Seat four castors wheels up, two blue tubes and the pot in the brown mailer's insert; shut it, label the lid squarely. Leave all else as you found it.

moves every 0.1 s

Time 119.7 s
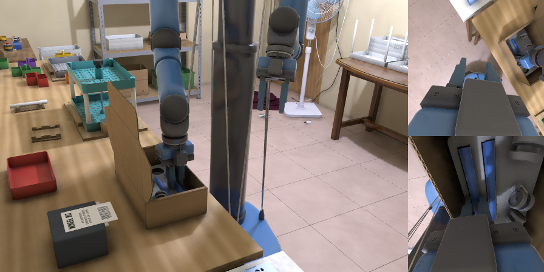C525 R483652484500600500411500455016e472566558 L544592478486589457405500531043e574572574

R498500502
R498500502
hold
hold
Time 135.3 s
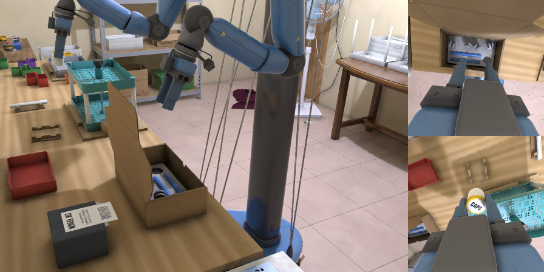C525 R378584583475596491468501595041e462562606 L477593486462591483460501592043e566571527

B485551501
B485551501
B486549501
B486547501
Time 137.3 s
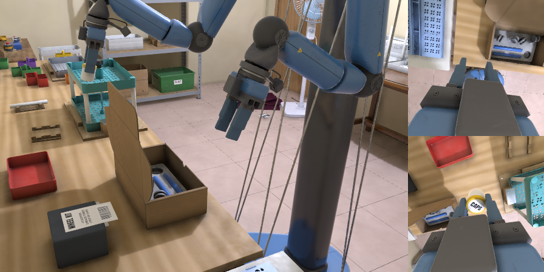C525 R415585540476597491467501594041e498562565 L514593444462591482460501591043e602571486

R526516483500496494500
R535521480500495492500
R540526481500496492500
R542528482501497492500
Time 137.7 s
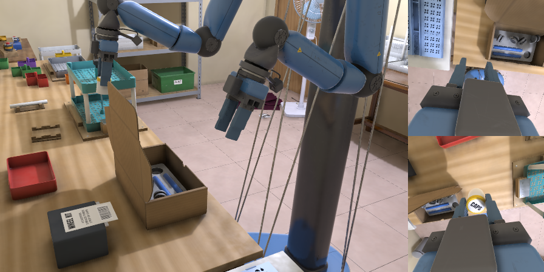C525 R428594532487599490461505592041e506566563 L513593445462591482460501591043e602571486

R542528479501497494500
R540527476501498496500
R536527472501499497500
R534526469501499497500
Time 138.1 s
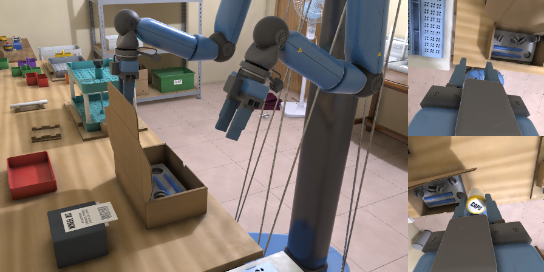C525 R446606521494599491459505591041e517569563 L514593444462591482460501591043e602571486

R533527470501499497500
R533530472501499497500
R532533475503499497500
R530536480505499497500
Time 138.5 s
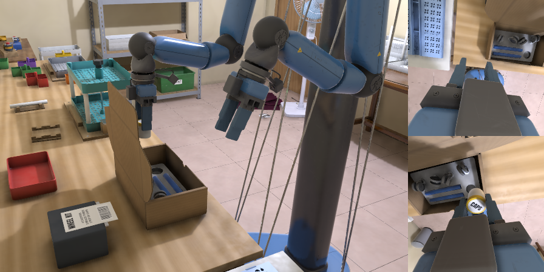C525 R460620509499600495457504590041e523570562 L513593444462591482460501591043e602571486

R522538486504498498500
R514538492503498499500
R507530497
R502521499
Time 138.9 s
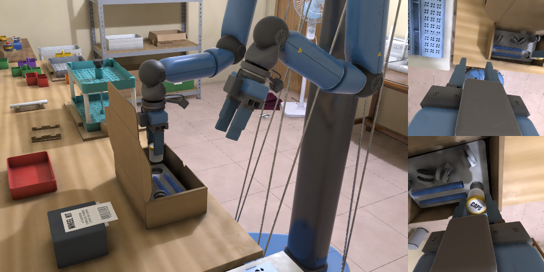C525 R467634505501600500456500590041e524570560 L514593444462591482460501591043e602571486

R500511500
hold
hold
hold
hold
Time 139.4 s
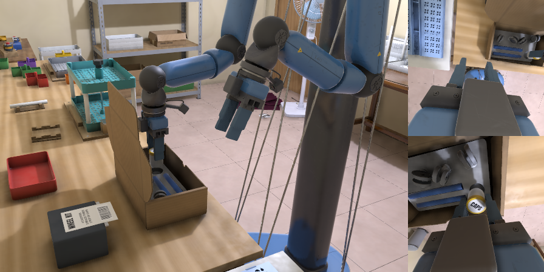C525 R467638505501600500456501590041e524570560 L514593444462591482460501591043e602571486

hold
hold
R500499501
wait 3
R500507501
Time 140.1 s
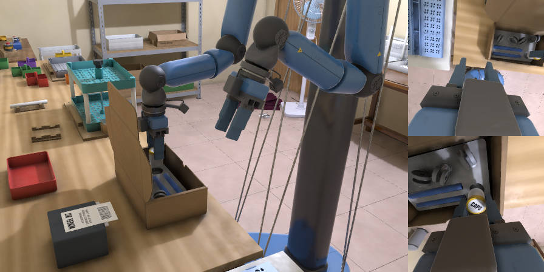C525 R467638505501600500456501590041e524570560 L514593444462591482460501591043e602571486

R499513502501499500500
R499513502
R500510501
R501508501
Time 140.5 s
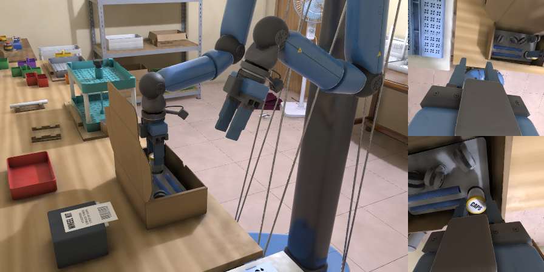C525 R467644506501600501455500589041e523570560 L513593444462591482460501591043e602571486

R500507500
R500506500
R501506500
R500506500
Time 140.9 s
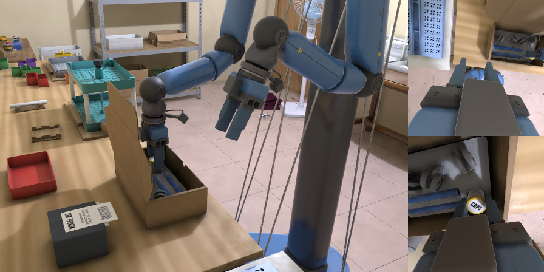C525 R467647505501600501455500589041e523570559 L514593444462591482460501591043e602571486

R500505500
R500503500
hold
hold
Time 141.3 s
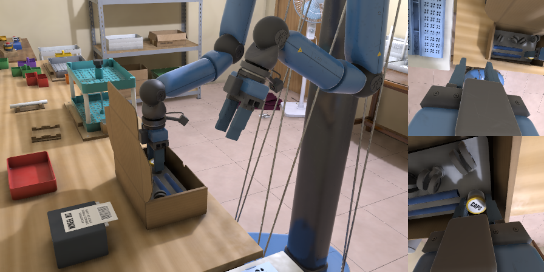C525 R467648505501600501455500589041e523570559 L514593445462591482460501591043e602571486

R500500500500500500508 L493500499499506499503
L484500497498513497500
L474499494497522496500
L467498492495529495500
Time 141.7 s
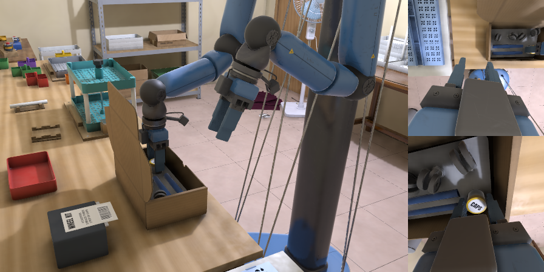C525 R467648506501600501455500589049e523570559 L507593443462592487478505597046e594573482

L463498492495532495500
R500500500 L463499492495534495500
L464499491495535495500
L464500491496535496500
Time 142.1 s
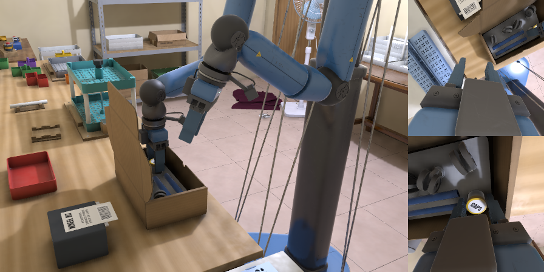C525 R467648505501600501455500589049e523570559 L491592440466594498529512595046e575572473

L463499491496535496500
R500498500 L464499491496534496500
R500490500 L468502492497533496500
R500481500 L475507495498531496500
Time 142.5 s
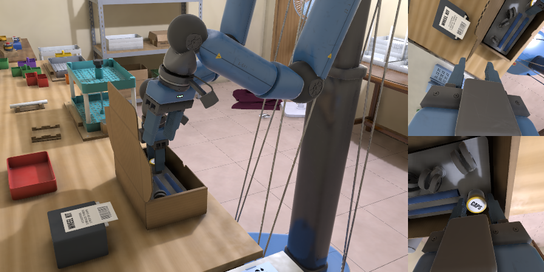C525 R467646505501600501455500589049e523570559 L475593436475596510574513567046e556567463

R499472501500498500500 L484508497499524497500
R499464502500496500500 L492507499499516498500
R495456506500488501500 L497504500499508499500
R490451509501479502500
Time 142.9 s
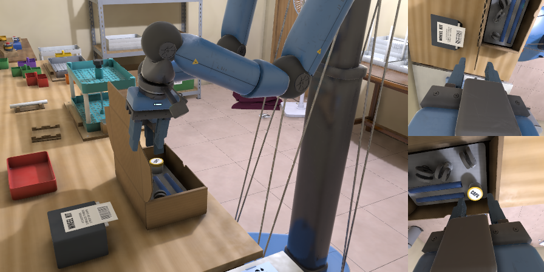C525 R466631506500600500447500585049e524570561 L470596435482597514589510545046e549564460

R483452508502472502500
R476455506503467502500
R474459506502465504500
R475463507501465506500
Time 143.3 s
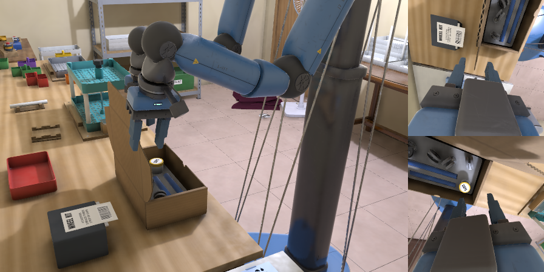C525 R457611510495600501414495551049e520569559 L470596435482597514589510545046e549564460

R476466508499466507500
R475467507496466506500
R470471504494466504500
R466477501494466502500
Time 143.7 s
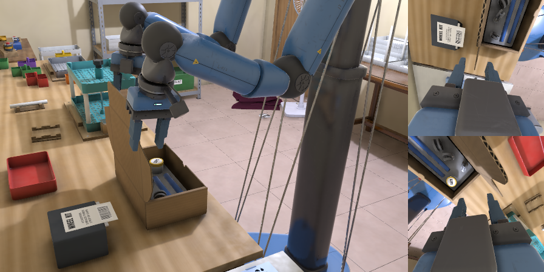C525 R447598512487599493401488509049e514568559 L470596435482597514589510545046e549564460

R467489498494467499500
R471500496494470497500
R480505496495477496500
R489505497496485497500
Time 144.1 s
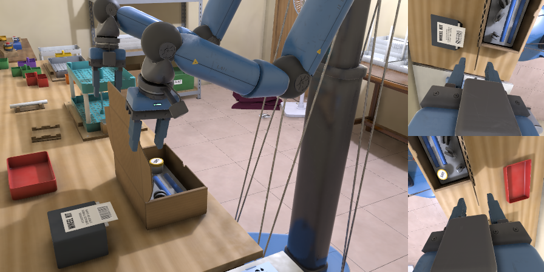C525 R433595511498598479409490461049e502563557 L470596435482597514589510545046e549564460

R497503499498493499500
hold
hold
hold
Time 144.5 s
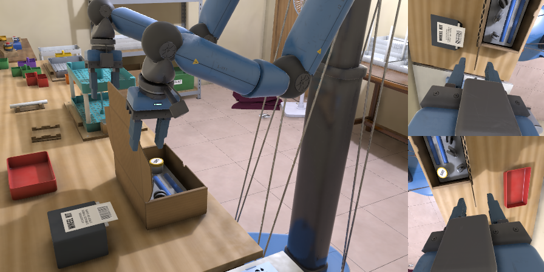C525 R432596511500597477411490455049e501562557 L470596435482597514589510545046e549564460

R499504500501500498486 L500504500501500498489
R498508501502499496500 L499508499503500496500
R497513502504500493500 L499512498504500493500
R497516502504500492500 L500516498504500492500
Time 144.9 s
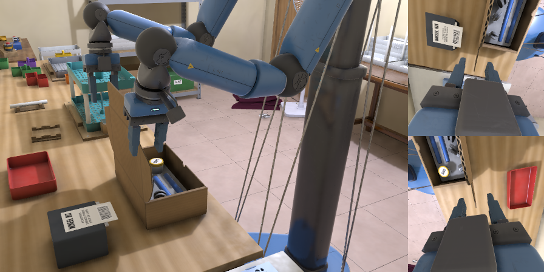C525 R431599512507598480411497455045e498560556 L470599435488598518589503545042e547562459

R499518500503500494500 L500518499503500493500
R501518499502500496500 L499518501502500496500
R502516499 L499516503
R502512499 L500512503
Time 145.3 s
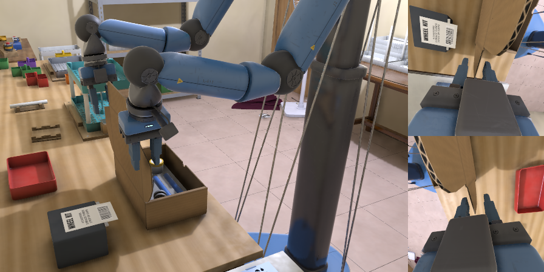C525 R431607511514598484411505455035e495558555 L470607435494598521589495545035e544560458

R502506499 L501506502
hold
R500500500 L500500500
hold
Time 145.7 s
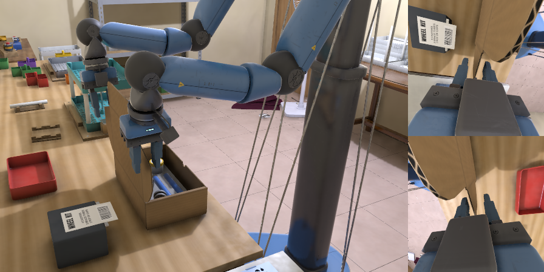C525 R431609511513598483411504455035e496558555 L470609435494598521589496545035e545561458

hold
hold
hold
L500499501
hold
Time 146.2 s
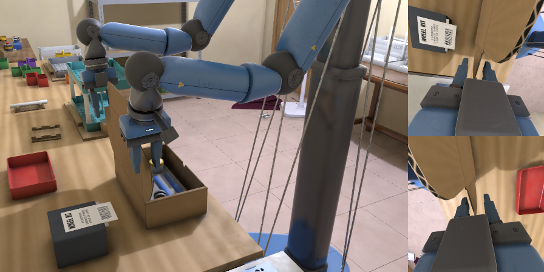C525 R431609511513598483411504455035e496558555 L470609435494598521589496545035e545561458

hold
hold
R500500500500500500497 L500500500500500500497
hold
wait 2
